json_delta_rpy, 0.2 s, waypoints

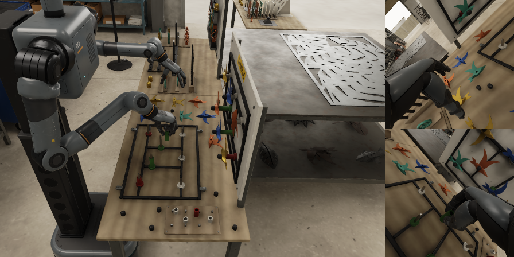R 408 -12 144, 5 2 -100, 94 34 5, 10, tips 17 34 123, 25 60 124, 6 60 124, -14 43 56. L 414 402 152, -1 0 -100, -99 16 1, 96, tips 17 13 122, 29 -106 123, 6 -107 125, -18 -107 121. Base. Camera 485 -966 913, 3 79 -62, 100 -1 4

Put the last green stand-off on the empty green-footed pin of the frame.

{"right": {"position": {"x": -22.6, "y": 38.2, "z": -4.1}, "rotation": {"roll": 0.1, "pitch": 0.1, "yaw": 0.1}, "grip": 0.00, "thumb": {"thumb_x": 1.0, "thumb_y": 8.8, "thumb_z": -2.0}, "index": {"index_x": 0.0, "index_y": -4.6, "index_z": -0.8}, "middle": {"middle_x": 0.0, "middle_y": -3.0, "middle_z": -0.8}, "ring": {"ring_x": 0.2, "ring_y": -0.6, "ring_z": 0.6}}, "left": {"position": {"x": 0.0, "y": -0.2, "z": 0.1}, "thumb": {"thumb_x": -0.1, "thumb_y": -0.1, "thumb_z": 0.0}, "ring": {"ring_x": 0.0, "ring_y": -0.1, "ring_z": 0.0}}}
